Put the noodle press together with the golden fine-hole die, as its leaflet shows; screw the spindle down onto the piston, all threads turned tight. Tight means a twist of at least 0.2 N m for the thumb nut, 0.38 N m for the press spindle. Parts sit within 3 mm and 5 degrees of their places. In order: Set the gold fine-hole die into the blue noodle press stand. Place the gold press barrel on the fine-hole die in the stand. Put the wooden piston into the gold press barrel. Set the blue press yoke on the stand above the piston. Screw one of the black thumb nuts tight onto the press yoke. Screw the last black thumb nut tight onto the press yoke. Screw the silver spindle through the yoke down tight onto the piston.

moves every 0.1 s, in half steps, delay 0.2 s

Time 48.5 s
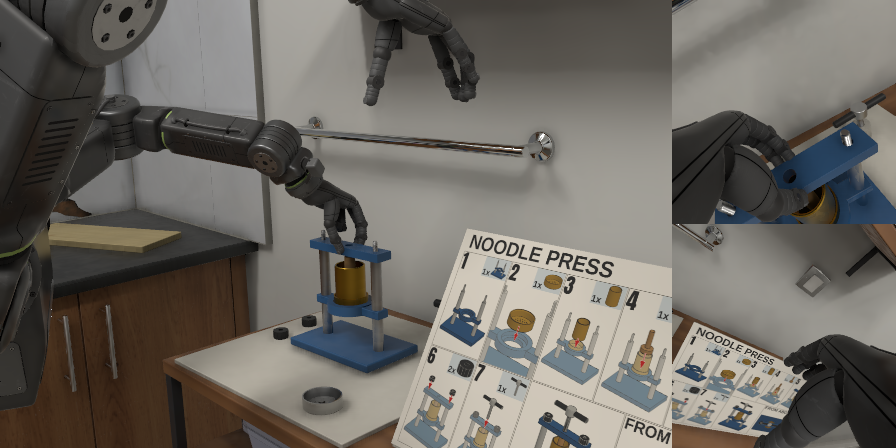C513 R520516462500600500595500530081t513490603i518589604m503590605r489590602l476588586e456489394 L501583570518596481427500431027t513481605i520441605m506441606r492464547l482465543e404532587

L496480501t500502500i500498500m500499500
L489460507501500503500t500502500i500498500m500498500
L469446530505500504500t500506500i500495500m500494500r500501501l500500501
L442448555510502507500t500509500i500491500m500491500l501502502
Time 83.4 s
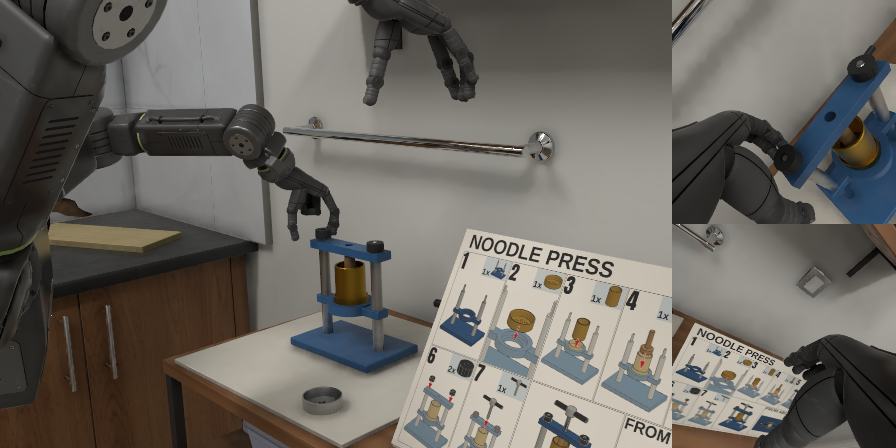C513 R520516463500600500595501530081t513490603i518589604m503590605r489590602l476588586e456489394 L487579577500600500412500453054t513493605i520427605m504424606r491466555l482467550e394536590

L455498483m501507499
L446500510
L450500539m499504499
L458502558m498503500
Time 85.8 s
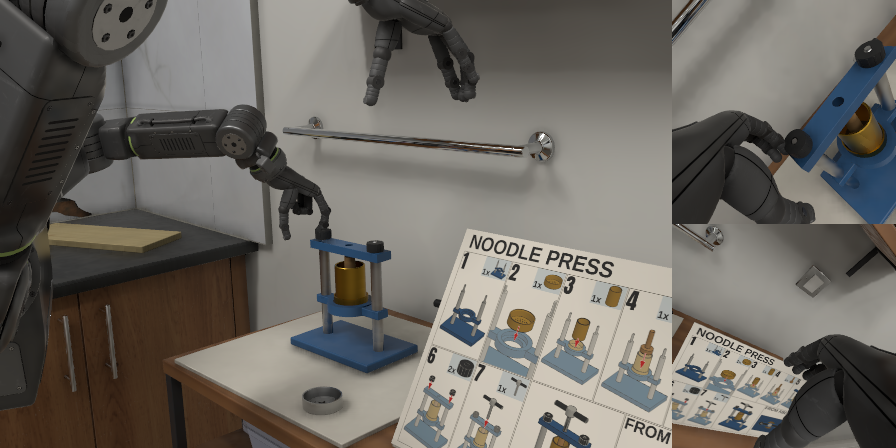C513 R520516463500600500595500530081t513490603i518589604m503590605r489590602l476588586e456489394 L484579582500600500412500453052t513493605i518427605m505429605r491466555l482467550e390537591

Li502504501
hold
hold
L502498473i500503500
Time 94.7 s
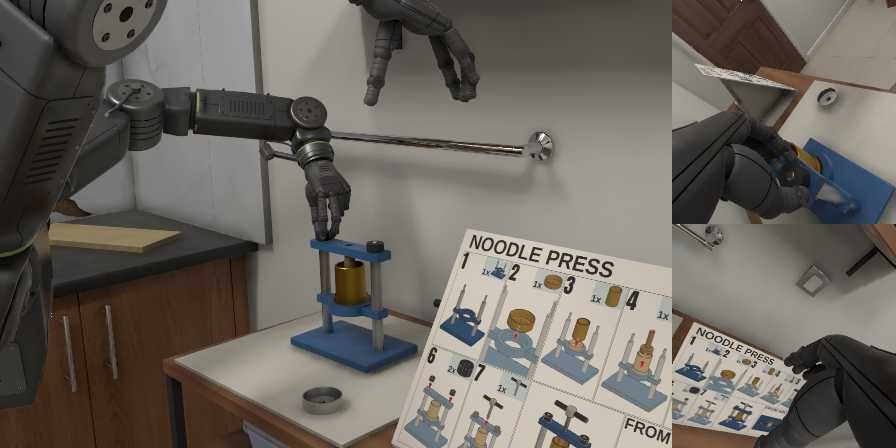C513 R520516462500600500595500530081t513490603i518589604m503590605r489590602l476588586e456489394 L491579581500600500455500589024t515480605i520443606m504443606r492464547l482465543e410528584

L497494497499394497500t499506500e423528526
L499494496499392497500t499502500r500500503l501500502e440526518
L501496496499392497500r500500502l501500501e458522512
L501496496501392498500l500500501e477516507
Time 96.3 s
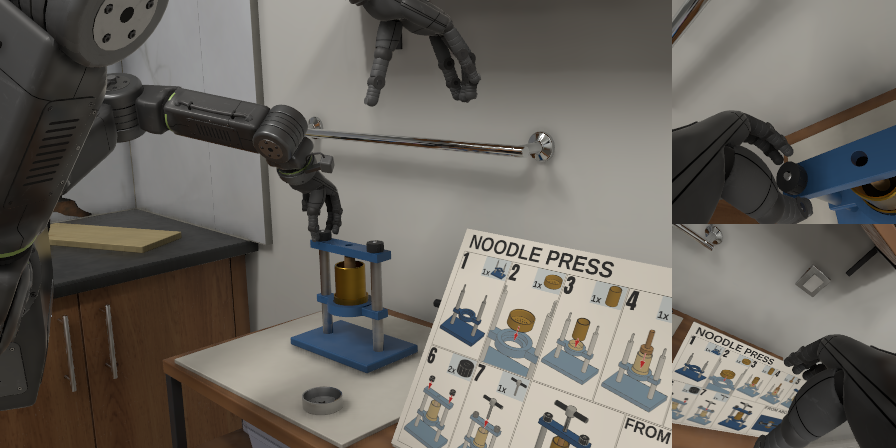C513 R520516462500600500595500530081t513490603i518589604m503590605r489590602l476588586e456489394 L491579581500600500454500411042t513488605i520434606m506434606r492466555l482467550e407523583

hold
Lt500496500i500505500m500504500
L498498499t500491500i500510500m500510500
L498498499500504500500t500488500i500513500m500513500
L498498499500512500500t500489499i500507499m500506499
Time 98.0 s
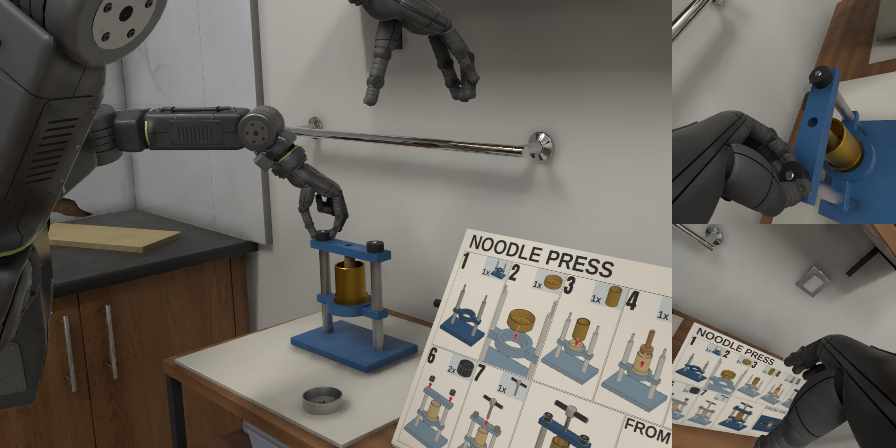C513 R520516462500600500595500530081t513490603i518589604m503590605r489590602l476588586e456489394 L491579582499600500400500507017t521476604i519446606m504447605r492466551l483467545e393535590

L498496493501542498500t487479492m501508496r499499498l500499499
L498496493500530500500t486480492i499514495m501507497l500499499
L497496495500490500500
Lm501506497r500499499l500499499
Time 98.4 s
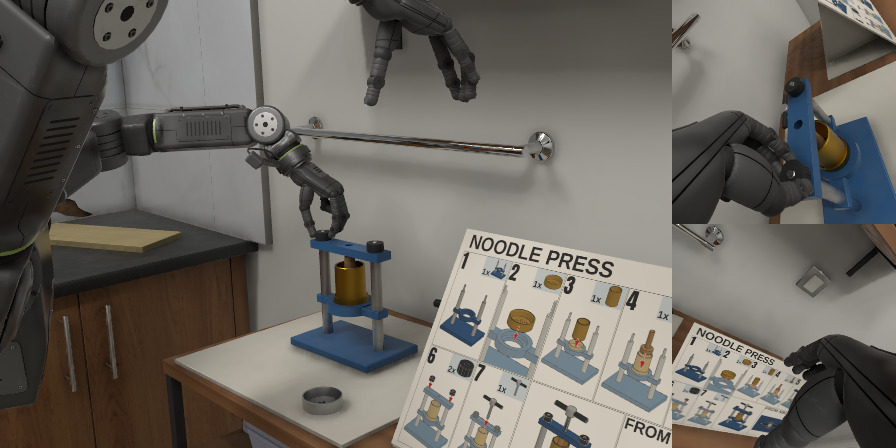C513 R520516463500600500595500530081t513490603i518589604m503590605r489590602l476588586e456489393 L491579582501600499408501539017t520476604i519445606m504448605r491465548l482466544e396538590

Lt486480492i499514496
Li499513496r500499499
hold
L499498496502500501500t495489497i499508498m501504498
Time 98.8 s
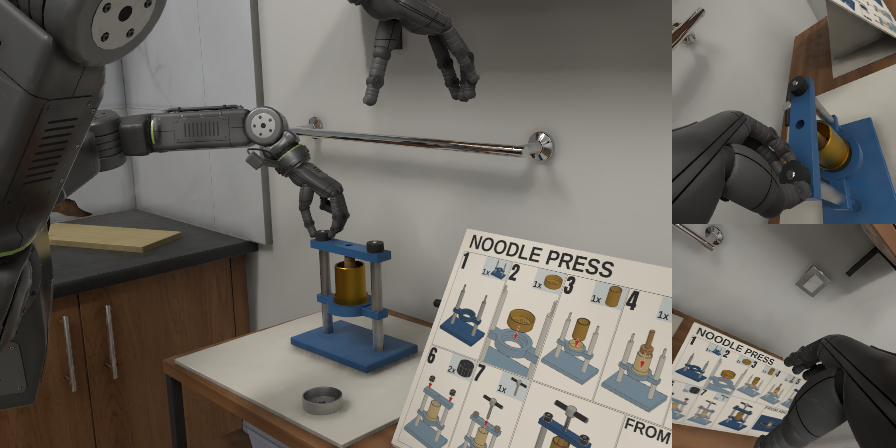C513 R520516462500600500595500530081t513490603i518589604m503590605r489590602l476588586e456489393 L491579582501600499405501531018t518477604i520445606m504447605r492464547l482465543e395538590

L499498496502496501500t500499500i500501500m500501500
L499498496500492500500t501501500i500499500m500499500
L497498497500486500500t500501500i500498500m500498500
L499488497500486500500t499501500i499498500m500497500
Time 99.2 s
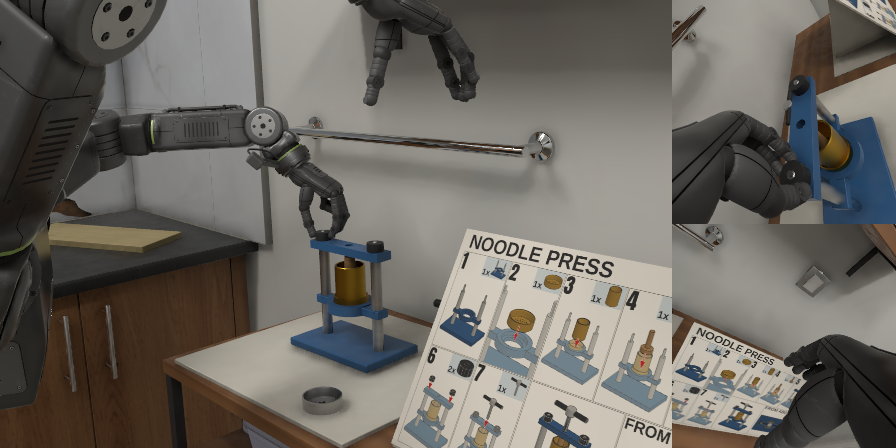C513 R520516462500600500595500530081t513490603i518589604m503590605r489590602l476588586e456489394 L491579582501600500404501528021t518479604i520444606m504447605r491464547l482465543e395537590

L501466496500490500500t499502500i499497500m500497500
L514450494500488500500t498508500i500493500m500491500r500502502l500500502
L539446489501480503500t496513500i500488499m501486500r500503503l500501503e543462484
L571460483501466503500t496510500r500501505l500501505e567454475
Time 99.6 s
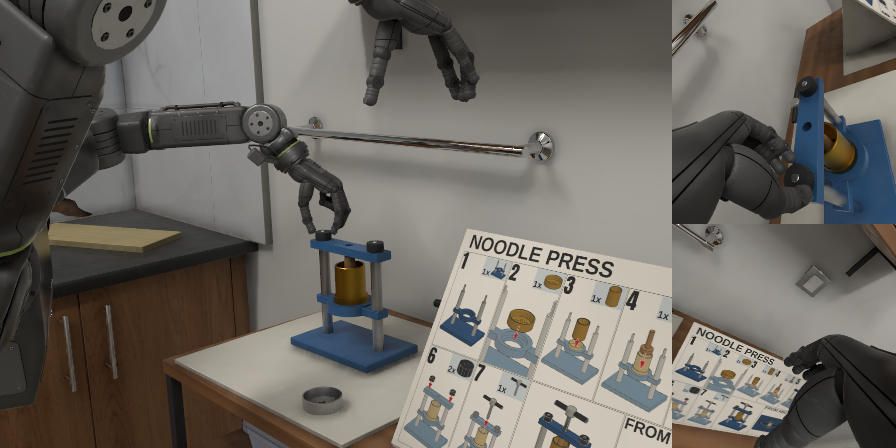C513 R520516462500600500595500530081t513490603i518589604m503590605r489590602l476588586e456489394 L491576582501600500402501522025t518481604i519441606m504444605r491464547l482465543e394537590

L598486475501454503500t497505500r500500504e596452463
L617512468500448500500t498501500r500501503e614462452
L623532464501444498500r500500502l500500501
L622546459503444499500r500500502l500500501
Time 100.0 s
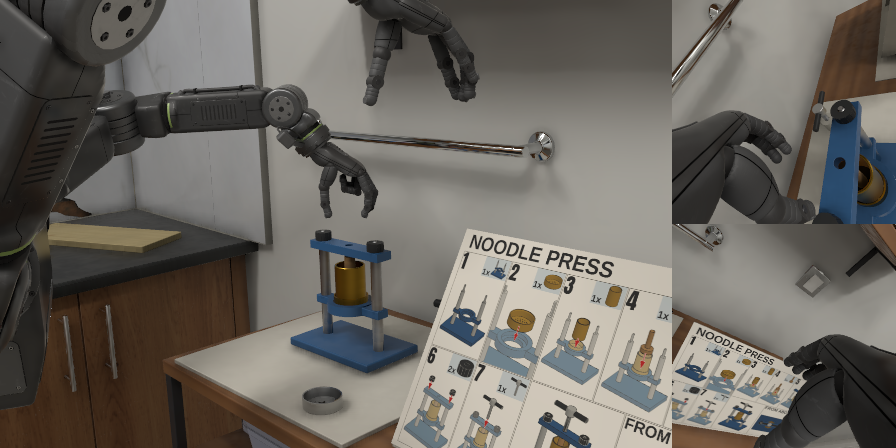C513 R520516462500600500595500530081t513490603i518589604m503590605r489590602l476588586e456489394 L506571578499600499400499498048t513491605i520430605m505431605r492466553l482466548e409528585

L617558456503444499500
L611568454503446499500
L604574449501444496500r500500501l501500501
L596578449501444496500
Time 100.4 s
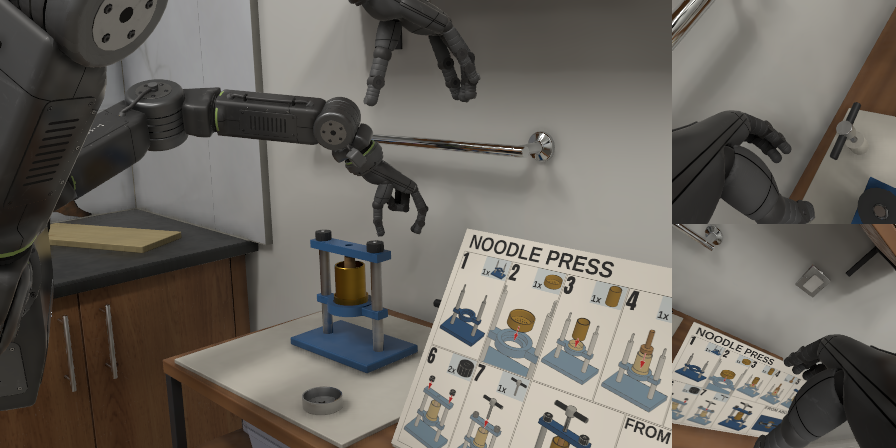C513 R520516462500600500595500530081t513490603i518589604m503590605r489590602l476588586e456489394 L527580571498600499406498465049t513491605i520430605m505430605r492466555l481466549e431527572

L587582450501446496500
L571580455503454497500l500501501
L546570467503466497500
L523552480503480499500
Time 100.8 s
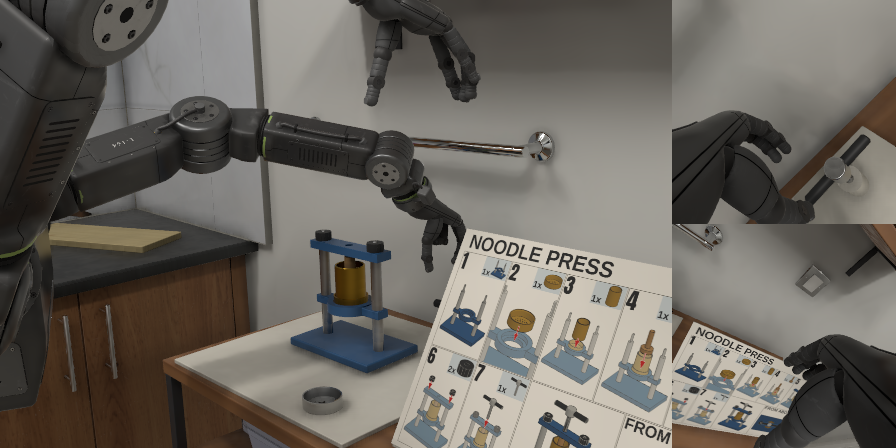C513 R520516462500600500595500530081t513490603i518589604m503590605r489590602l476588586e456489394 L541592564499600499420499441049t513491605i520430605m505430605r492467555l482466550e445534559

hold
hold
hold
L498500499
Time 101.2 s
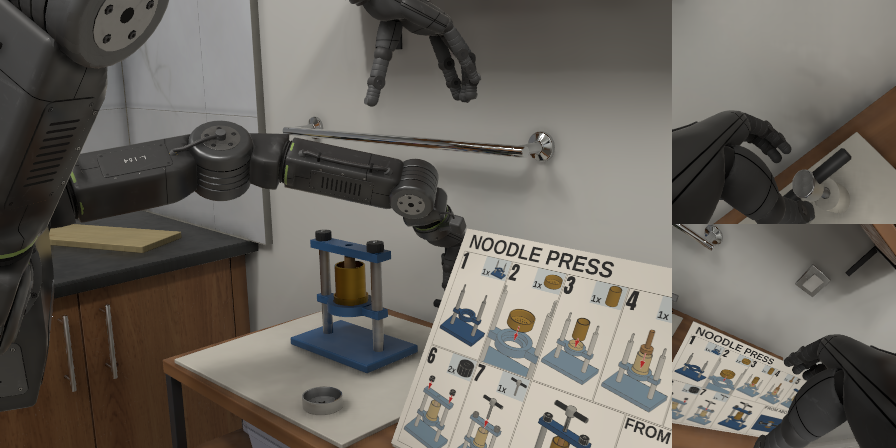C513 R520516462500600500595500530081t513490603i518589604m503590605r489590602l476588586e456489394 L546600561500600500427500432049t513491605i520430605m505430605r492467555l482467550e453542548

L498500499
hold
hold
hold
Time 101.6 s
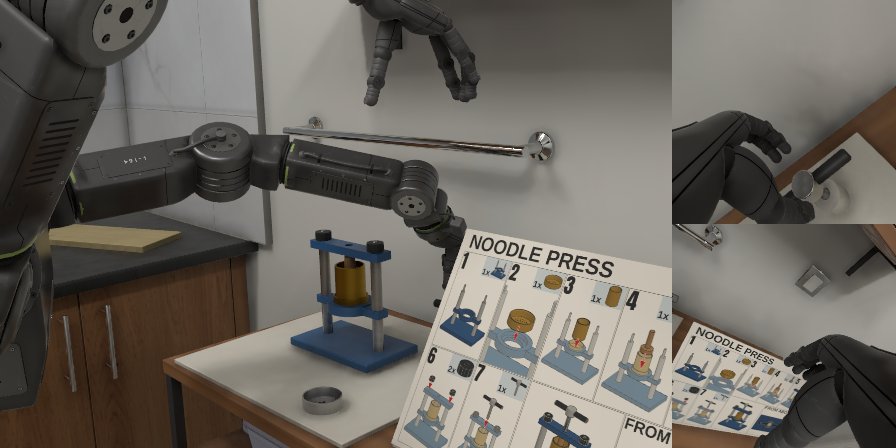C513 R520516462500600500595500530081t513490603i518589604m503590605r489590602l476588586e456489394 L546600561500600500427500432049t513491605i520430605m505430605r492467555l482467550e454543548

hold
L494500500
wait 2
L496498501
L496498501
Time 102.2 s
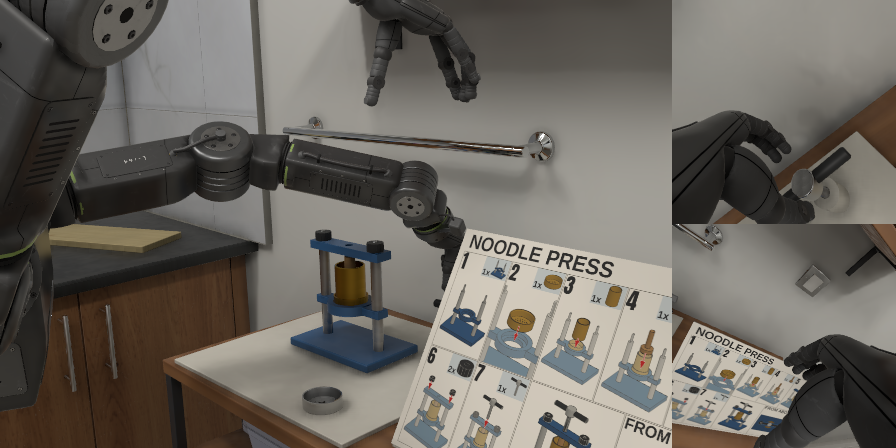C513 R520516462500600500595500530081t513490603i518589604m503590605r489590602l476588586e456489394 L546601561500600500427500432049t513491605i520430605m505430605r492467555l482467550e453543548

hold
L496500501t500498500i500503500m501502500
L496512499t500495500i500505500m501505500
L498528499499498497500i500505500e502530501
L498538499t500495500i500505500m500505500e506540500
L497538501t500496500i500505500m500505500e506542500
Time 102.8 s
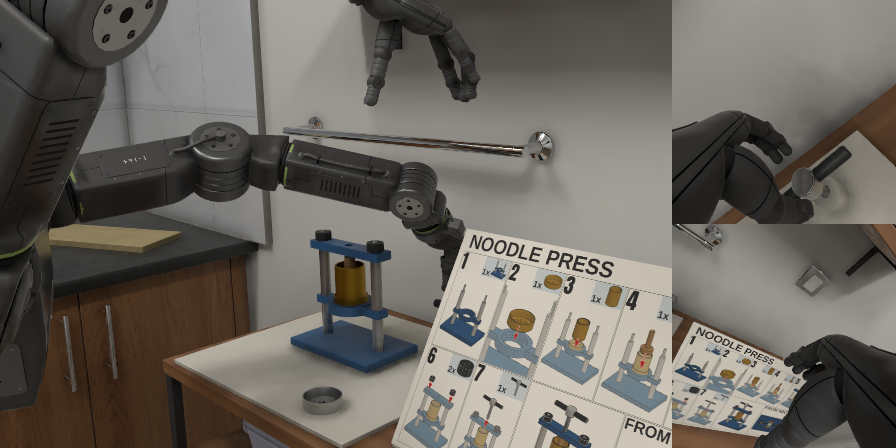C513 R520516462500600500595500530081t513490603i518589604m503590605r489590602l476588586e456489394 L546603561500600500427500431041t513488605i520434605m506434605r492467555l482467550e453544548

L496528501t500496500i500504500m500505500
L496516501t500496500i500504500m500505500
L496504499500500500500t500496500i500504500m500505500
Lt499496500i500504500m500505500
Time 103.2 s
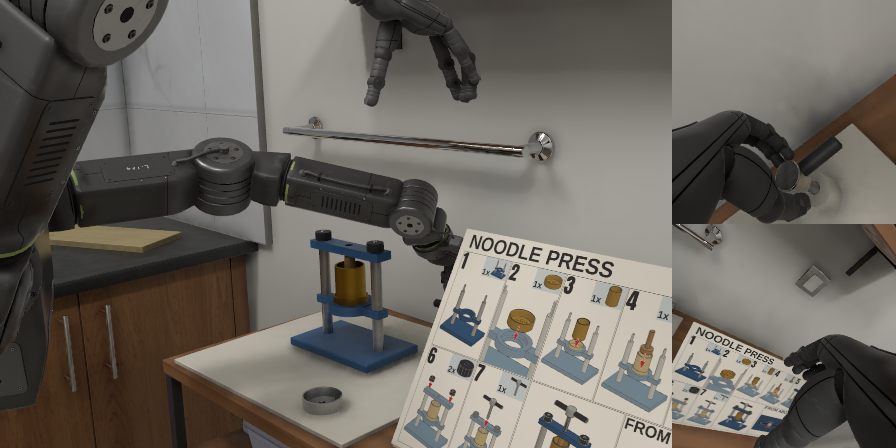C513 R520516462500600500595500530081t513490603i518589604m503590605r489590602l476588586e456489393 L546608561501600500428500431032t513484605i520439605m506440605r492467555l482467550e453549549

Lt499495500i500504500m500505500
Lt500495500i500504500m500503500
Lt500500499i500504501m500500499
Lt500495499i500501500m500503499
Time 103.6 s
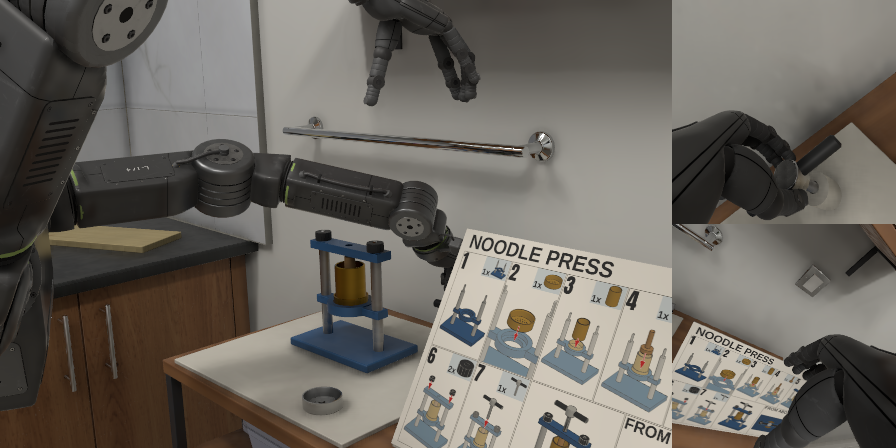C513 R520516462500600500595500530081t513490603i518589604m503590605r489590602l476588586e456489393 L546608561500600500428500431024t513480605i520444605m506444606r492467555l482467550e454549549

Lt501486496i499504498m499507497r500499498l500500498
Lt502481495i499506497m499509497r500500497l501500498
L496494499
L496490499t501484496i499507498r500500498l501499498
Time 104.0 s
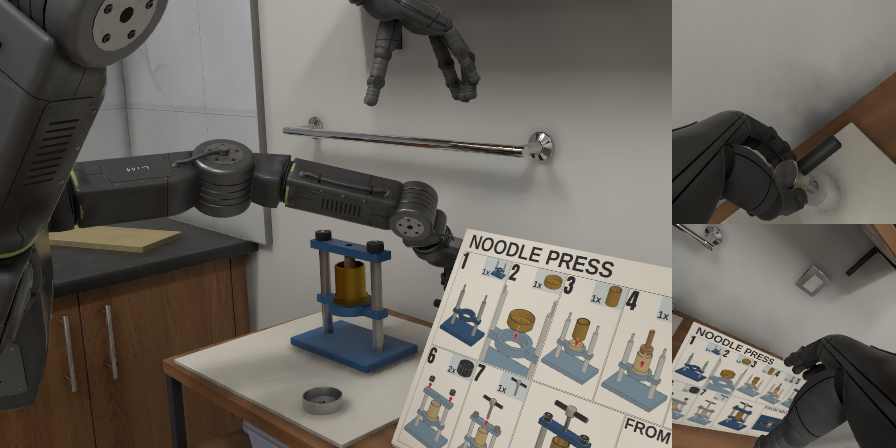C513 R520516462500600500595500530081t513490603i518589604m503590605r489590602l476588586e456489394 L546608561500600500428500431022t513479604i520444605m505445605r492466554l482467549e454549549

L497480501r500500498l501500498
L496470501i499508498m500509497r500500498
L496460501t501483495r500500498l500500498
L496452499t501482495r500500498l500500498
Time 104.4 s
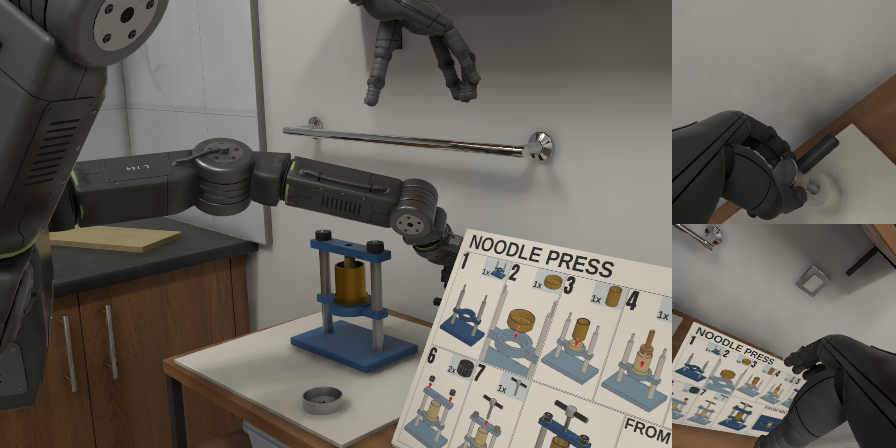C513 R520516462500600500595500530081t513490603i518589604m503590605r489590602l476588586e456489394 L546607561500600500428500431021t513478604i519444605m505445605r492466552l483467547e453549549

L494444500t501480494i499509498m500511496r500500498
L491432501t501478493i499510497m500512495r500499498l500499498
L468414507i499511497
L443398513e451424556
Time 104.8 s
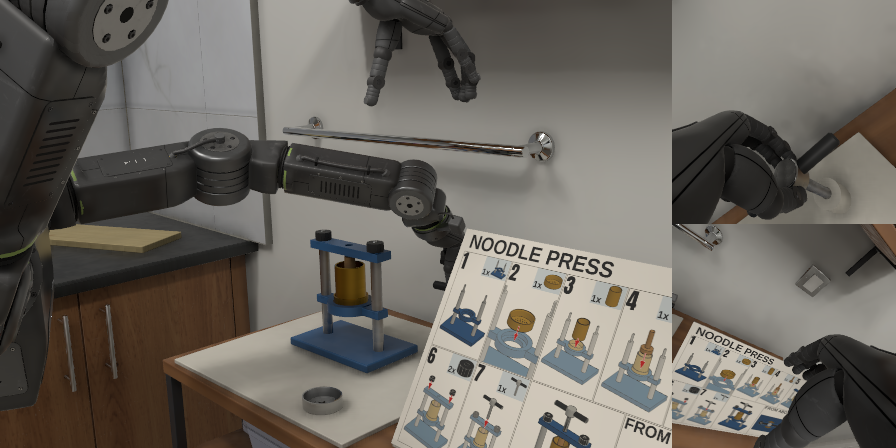C513 R520516462500600500595500530081t513490603i518589604m503590605r489590602l476588586e456489393 L546599561501600500428500431021t513478604i520444605m505445605r492466549l482467545e453545550

L417388522r500499499l500499499e428414574
L403386528500502500500e416412572
L400386529e412422564
L400388529499502502500e411434555
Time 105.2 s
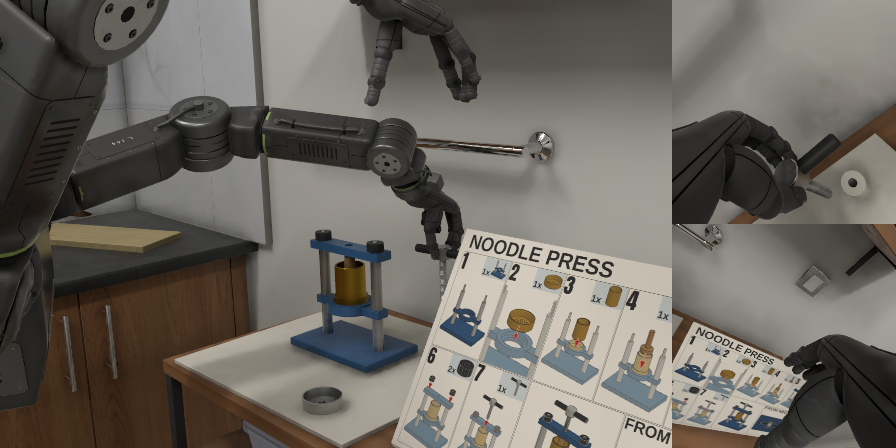C513 R520516462500600500595500530081t513490603i518589604m503590605r489590602l476588586e456489393 L534580564501600500428501431021t512478604i520445605m506445605r492465548l482465543e441529562

L395394525499502502500r499499499e408444552
L388406521e403454549
L384434513499502502500e399464546
L389468506e407480542
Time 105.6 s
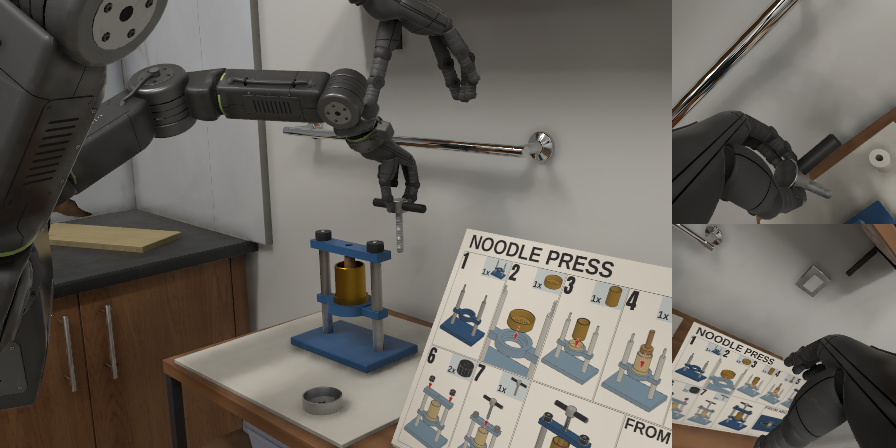C513 R520516462500600500595500530081t513490603i518589604m503590605r489590602l476588586e456489393 L517562569501600500427501432021t512478604i520445605m506445605r491464547l482465543e425518572

L415500502
L448518500
L477520499
hold
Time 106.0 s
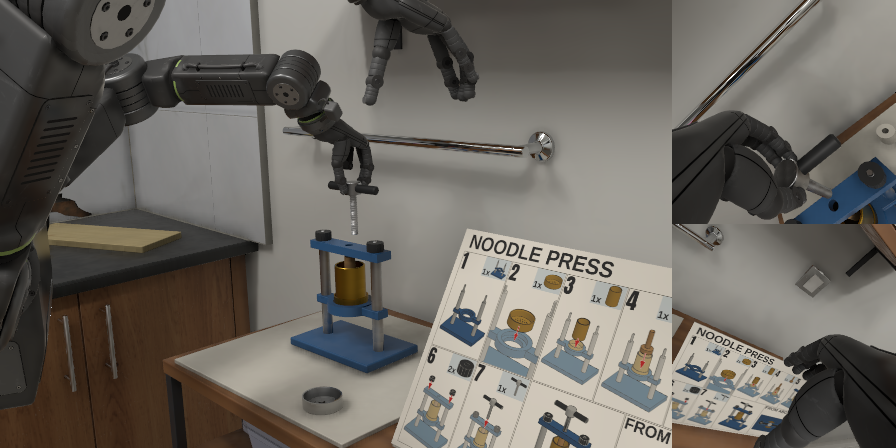C513 R520516462500600500595500530081t513490603i518589604m503590605r489590602l476588586e456489394 L502559570501600500426501432021t512478604i520445605m506445605r491464547l482465543e413516578

hold
hold
hold
hold
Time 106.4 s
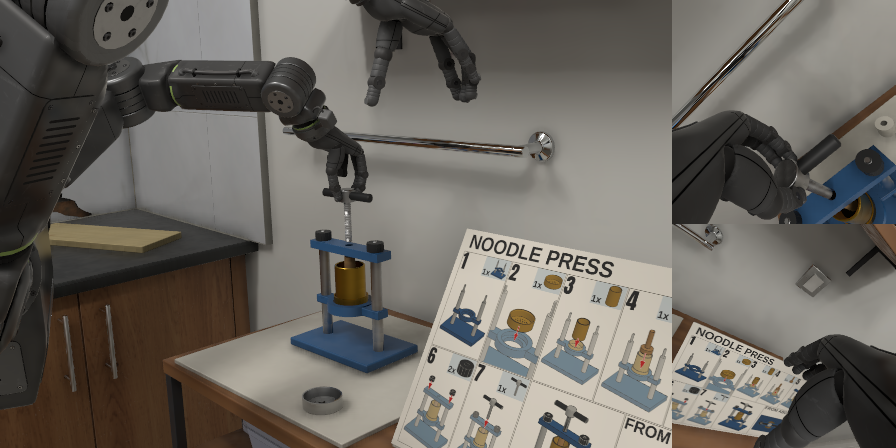C513 R520516462500600500595500530081t513490603i518589604m503590605r489590602l476588586e456489394 L501561570501600500426500432021t512478604i520445605m506445605r491464547l482465543e411517579

hold
L501498498
Lt503478492i498510496
hold
hold
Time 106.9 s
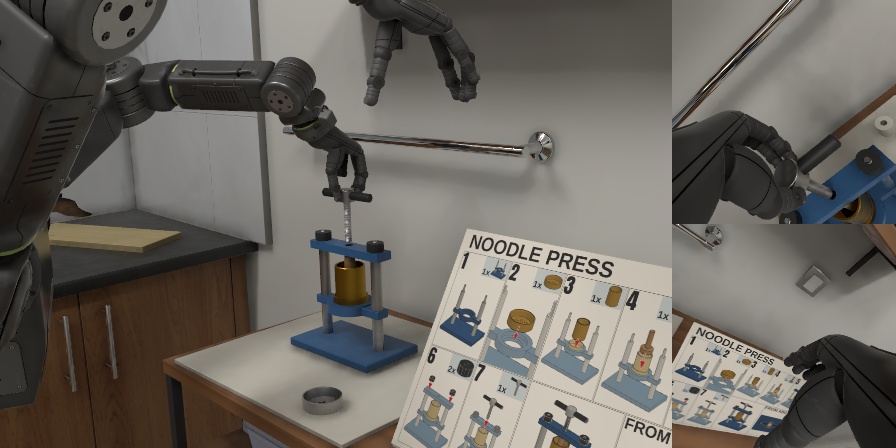C513 R520516462500600500595500530081t513490603i518589604m503590605r489590602l476588586e456489394 L501561570500600500426500432021t512478604i520445605m506445605r491464547l482465543e411517579

hold
L497498495502502501500
L498500493504504499500
L498504493506504500500
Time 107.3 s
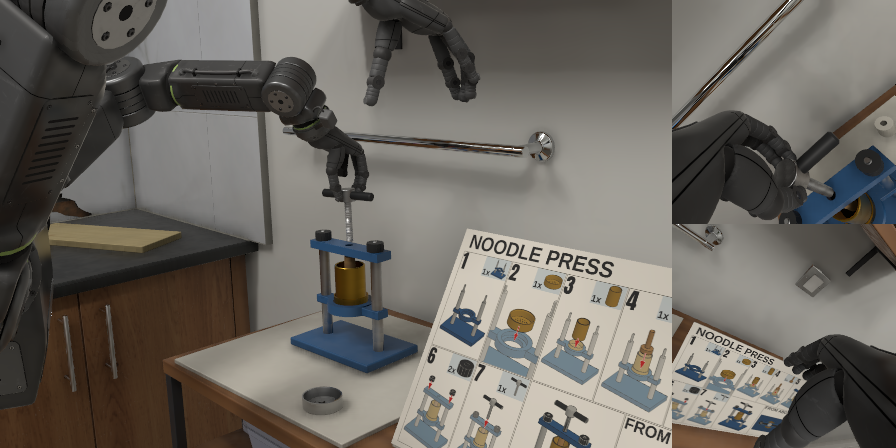C513 R520516462500600500595500530081t513490603i518589604m503590605r489590602l476588586e456489394 L501561570500600500426500432021t513478604i520445605m506445605r491464547l482465543e411517579

L497506495
L497510497
L496510499
L496510499
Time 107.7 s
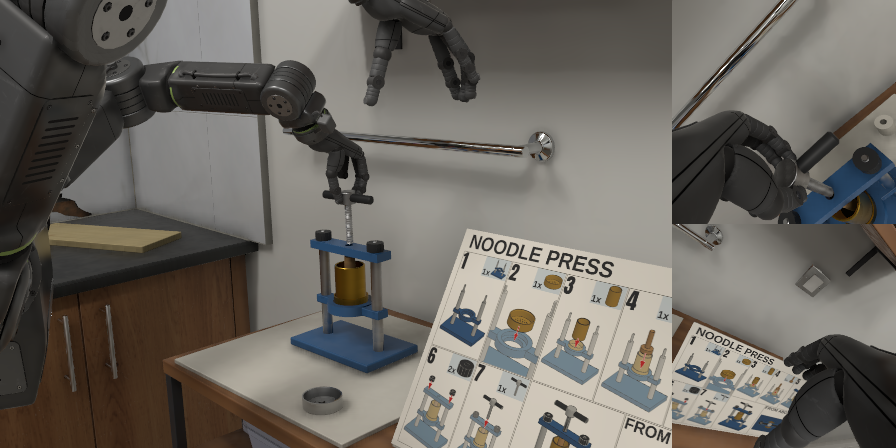C513 R520516462500600500595500530081t513490603i518589604m503590605r489590602l476588586e456489394 L501562570500600502425502434021t513478604i520445605m506445605r491464547l482465543e411517579

L496508499
hold
hold
Lt501479493
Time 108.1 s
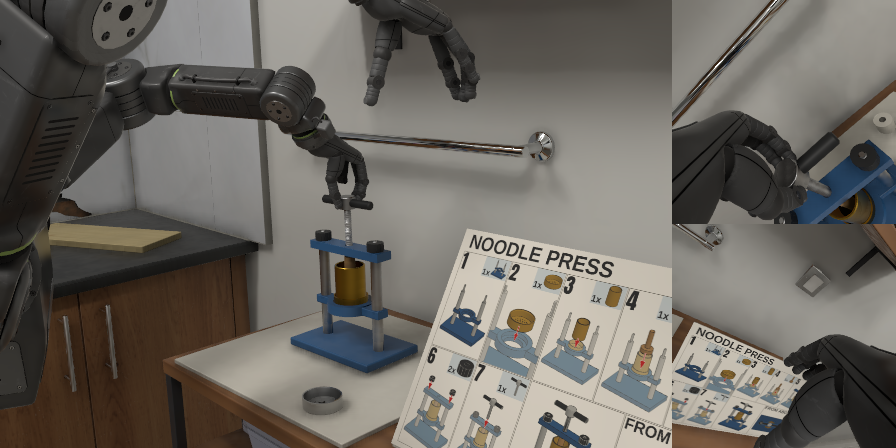C513 R520516462500600500595500530081t513490603i518589604m503590605r489590602l476588586e456489394 L501564570500600502425502434020t513477604i520444605m506445605r491464547l482465543e411518579

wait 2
L496502499t501488497i499507498m500507497
Lt500499500i500501500m500501500
Lt500501500i500499500m500499500
Lt500501500i500499500m500499500
L499500497t500502500i500498500m500498500
L501498496499500502500t500503500i500498500m500498500
L514498490494500506500t500508500i499492500m500491500r500500501l500501502
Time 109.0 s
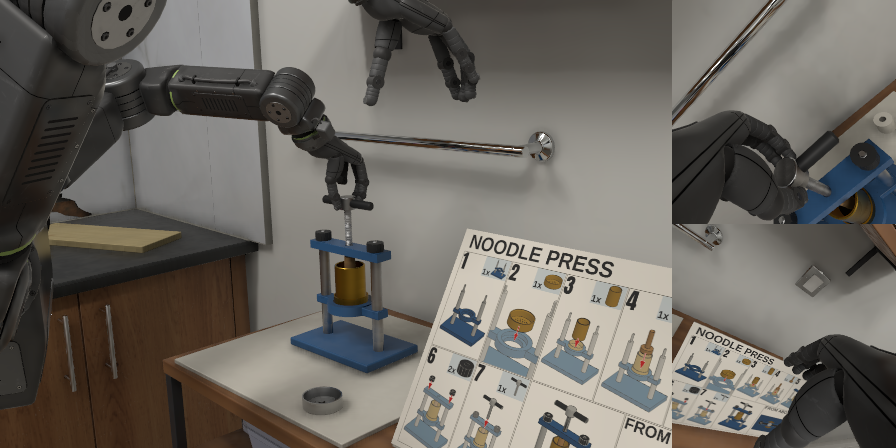C513 R520516462500600500595500530081t513490603i518589604m503590605r489590602l476588586e456489393 L501564570500600502425502434024t513479604i521442605m506443606r491464547l482465543e411518580

L524498478488500511500t500512500i499487500m500487499r500502505l500502505
L512496449483500513500t499516500i500483500m500484499r500501504l500501503e537478470
L487494422483500513500t499517500i500483500m500483500e518466470
L446492420486500512500t500517499i500484499m499483500r500502503l501500501e486464485
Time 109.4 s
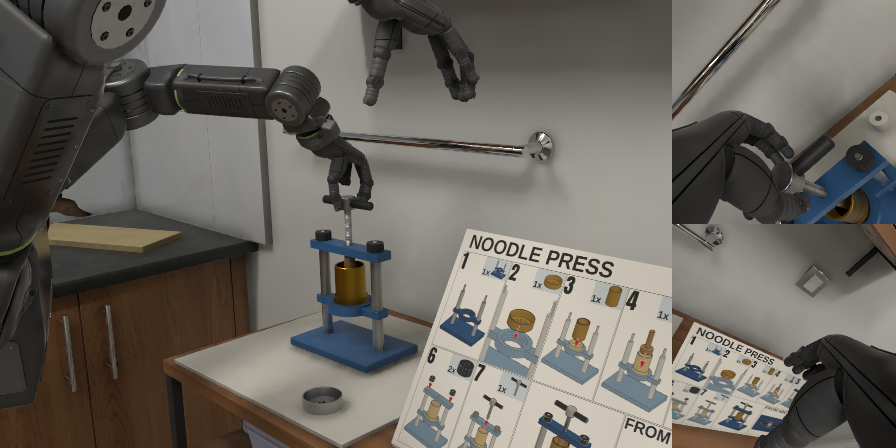C513 R520516462500600500595500530081t513490603i518589604m503590605r489590602l476588586e456489394 L503564568496600498425496434044t513488604i520431605m506432605r491465550l482467546e416517577

L414492441489500509500t500514499i500489499m499486500r500502503e454466500
L399494482491500508500e429482519
L402494523i499499500m499500500l500500501e419502531
L432496562m496505501r500499501l500500501e435522534
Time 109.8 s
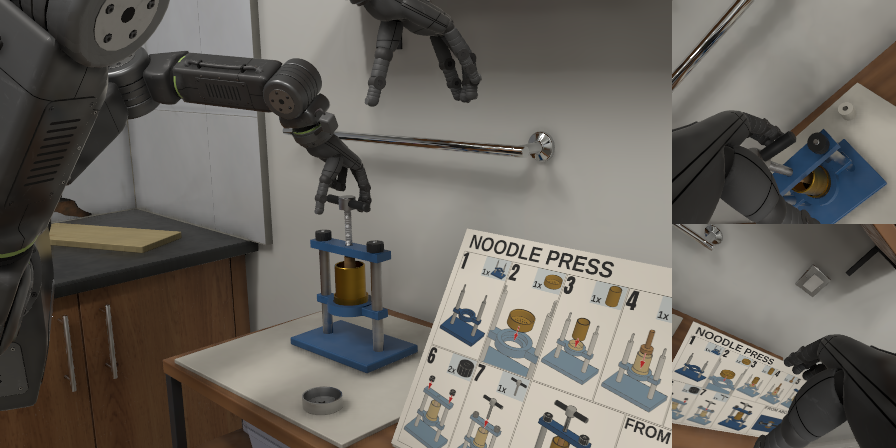C513 R520516462499600500595501530081t513490603i518589604m503590605r489590602l476588586e456489394 L497564556490599491426486435081t513507604i520412604m506410605r491467553l482467547e413512575

L470498587m495502501l500500501e462528528
L521502584m495502501r500499501l500500501e508516509
L562506564m495500500l500500501e547504490
L586506521m495498500r500500501
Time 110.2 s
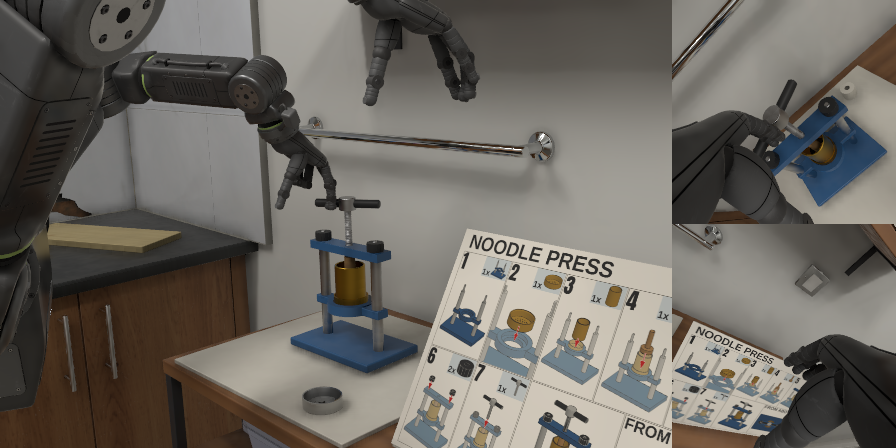C513 R520516461500600500595500530081t513490603i518589604m503590605r489590602l476588586e456489393 L484563562488599489425484436081t512511603i520411604m509411605r491467554l482467548e401514581

L587502477i501494498m499499499l501500501
L560500437i502492498m501499500
L526498414i503493498
L477498413i504497499e504478482
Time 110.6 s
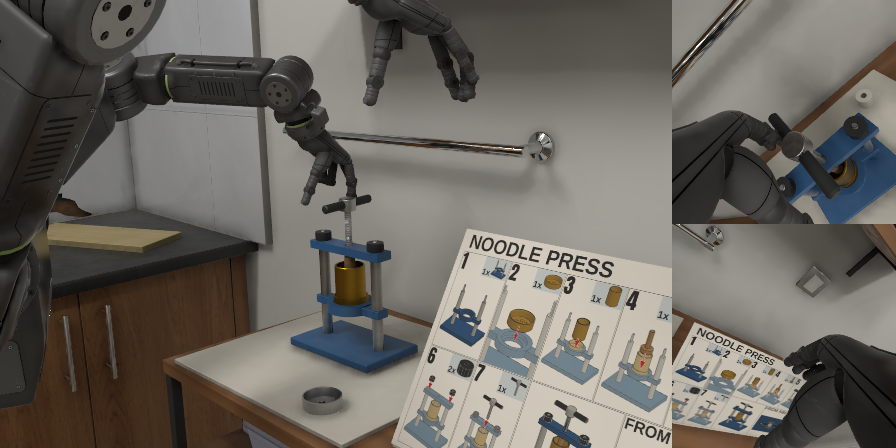C513 R520516463500600500595500530081t513490603i518589604m503590605r489590602l476588586e456489394 L496564569487598488426482435081t512510603i517415605m503411605r491467555l482467549e410514577

L441498429m501500500
L416500469i503503501
L411500509i501503501m500506501
L429500553i499502501m498510502
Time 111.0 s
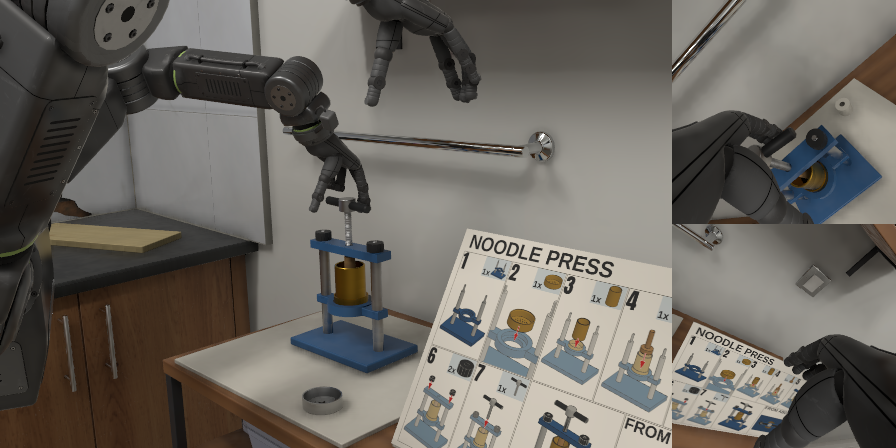C513 R520516462500600500595501530081t513490603i518589604m503590605r489590602l476588586e456489394 L496564556488599489426483435081t512511603i521407603m505405604r492467556l482467550e413510574

L457500581m497508502e450528532
L503502589m496506501e489520515
L544504579e526508498
L576506543i499501500m496498500
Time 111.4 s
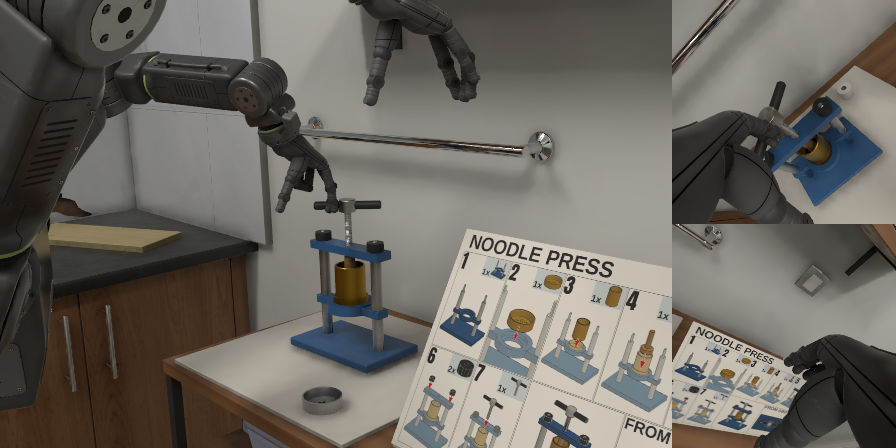C513 R520516462500600500595500530081t513490603i518589604m503590605r489590602l476588586e456489394 L484563562488599489425484435081t512511603i521410604m508414606r492467556l482467550e401514581

L589504503m498497500
L577500457i501492497m500496499
L547498425i502491497
L503498411i503493498e523478474
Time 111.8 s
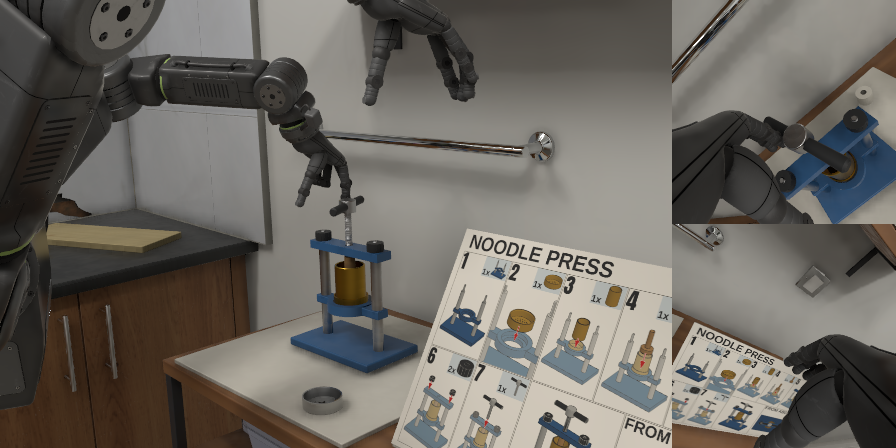C513 R520516462500600500595500530081t513490603i518589604m503590605r489590602l476588586e456489394 L494564570487598488426482435081t513511603i518417606m504413606r492467556l482467550e408514578

L460498416i503497499e491478489
L427498447i503501500e456486511
L410498486i502504501m501503501e434502529
L418498533i500502501m500508502e426518539
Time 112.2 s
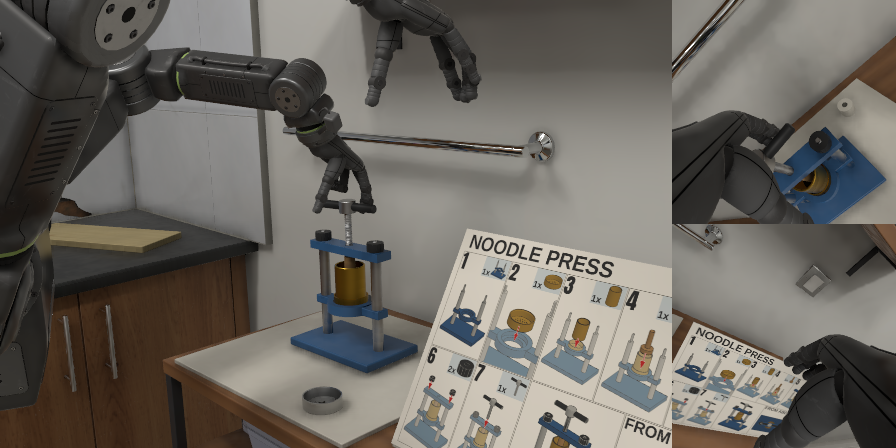C513 R520516462500600500595501530081t513490603i518589604m503590605r489590602l476588586e456489394 L498565557488599489426483435081t513511603i519405602m505407604r492467556l482467550e414511574

L438500568m497509503e435528538
L480502588m496508502
L522504589
L562504562m496500500
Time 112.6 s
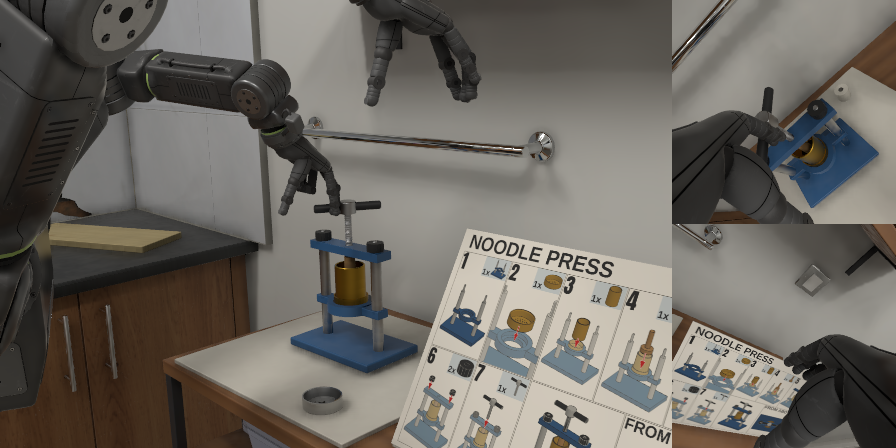C513 R520516461500600500595500530081t513490603i518589604m503590605r489590602l476588586e456489393 L485564558488599489425484436081t512511603i521411604m509411605r492467556l482467550e402512579

L586504525499498502500m496497500
L585502479i500494498m499496499
L566500439i501491497e572480458
L526498414m501498499e541476465
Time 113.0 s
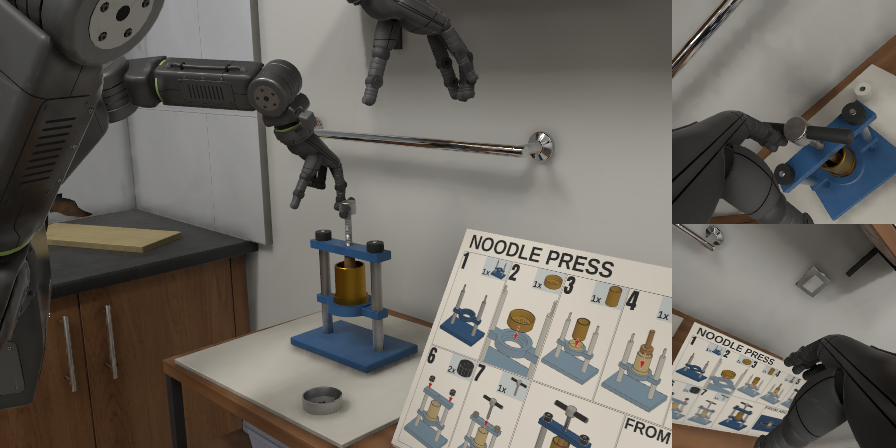C513 R520516462500600500595500530081t513490603i518589604m503590605r489590602l476588586e456489394 L492565570487598488426482435081t513511603i519417606m504414606r492467556l482467550e407515579

L483498408i503496499m501499500e509476480
L442498431e472484502
L417498465i503501501e445494522
L412500512i501503501e428510536
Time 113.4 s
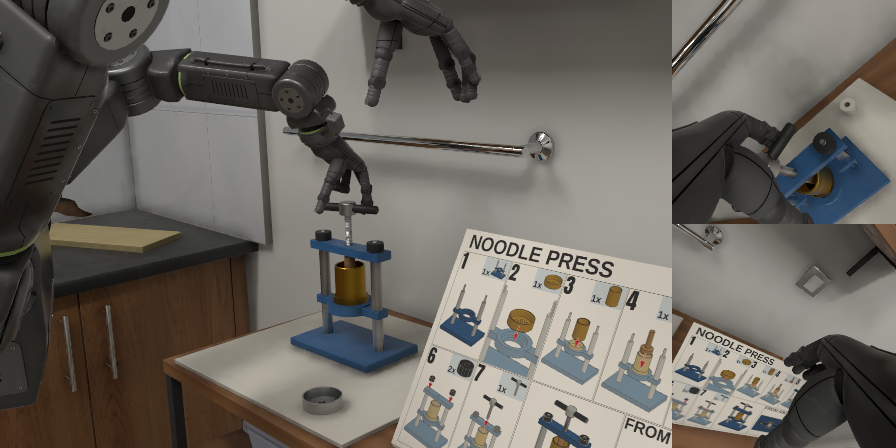C513 R520516462500600500595500530081t513490603i518589604m503590605r489590602l476588586e456489394 L498565557487599488426483434081t513511603i519407603m505408605r492467556l482467550e413510574

L423500549i500503501m498509502e426524540
L458500579i499502501m497508502e450530532
L498502592m496506501e483526520
L545504577m496503500e528518503
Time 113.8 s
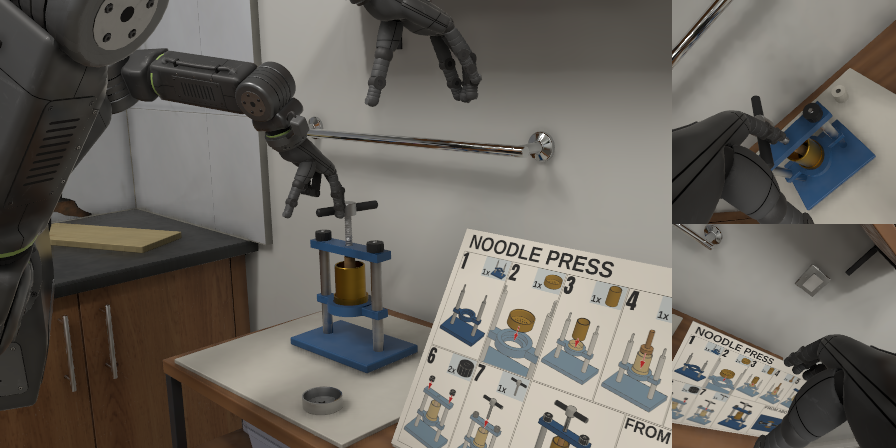C513 R520516461500600500595500530081t513490603i518589604m503590605r489590602l476588586e456489393 L486565557488599489425484435081t513511603i521412605m509408605r492467556l482467550e404512578

L577506550m496499500
L587506503i500496499m497497500
L579502469i501492497m500496499
L548498469i502492497m501497499
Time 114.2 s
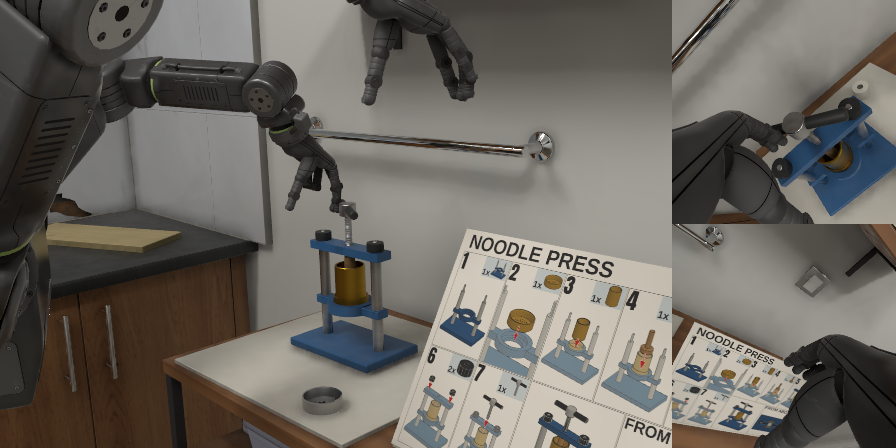C513 R520516462500600500595500530081t513490603i518589604m503590605r489590602l476588586e456489394 L492566570487598488426482435081t513511603i518418606m505414606r492467556l482467550e408515579

L516496488i503493498
L498496506i503494498
Li503496498m500499500
Li500501500
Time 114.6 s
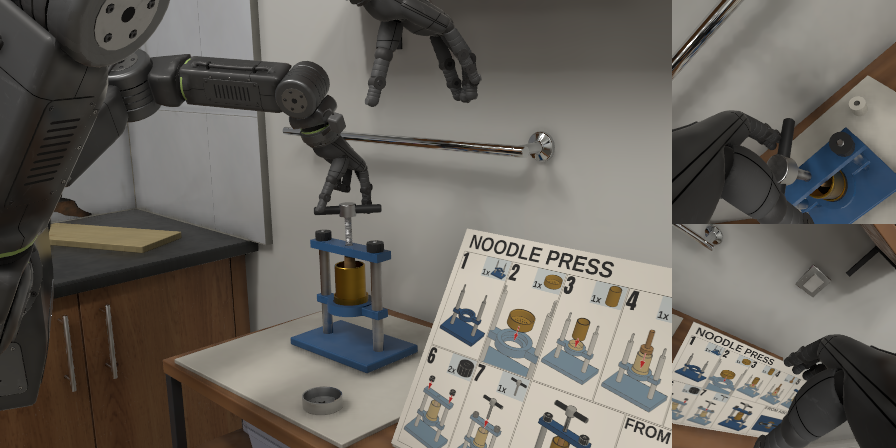C513 R520516462500600500595500530081t513490603i518589604m503590605r489590602l476588586e456489394 L500566566487598488426482435081t513511603i519411604m505411605r492467556l482467550e414514576

Li499503501
hold
L498500499503502499500t500493501i500503500m500503500
L498502506507512492500t500495501i500504500m500506500
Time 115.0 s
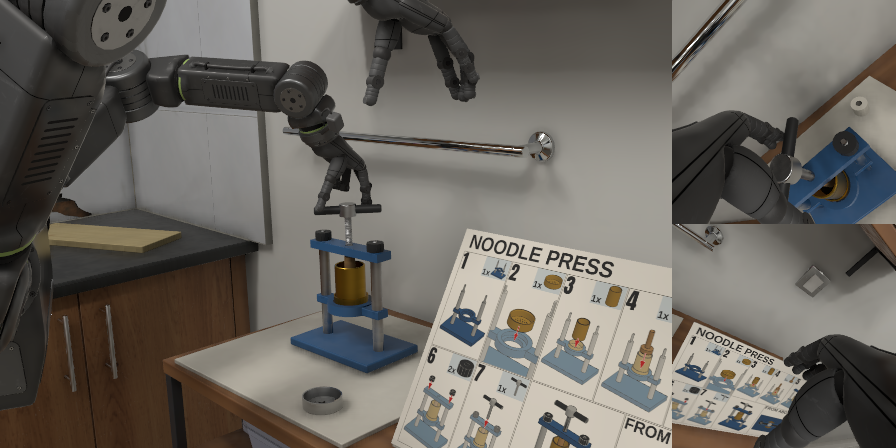C513 R520516462500600500595500530081t513490603i518589604m503590605r489590602l476588586e456489394 L500566567487598488426483435081t513511603i520412605m505410605r492467556l482467550e414515576

L499506510514522483500t500495501i500503500
L498510514516528478500t500496500i500496499m500506500
L498510512516530478500t500494501i500496499m500502500e467532529
L499506510509544484500t500483501i500503500m500507500r500499498l500500499e469540530
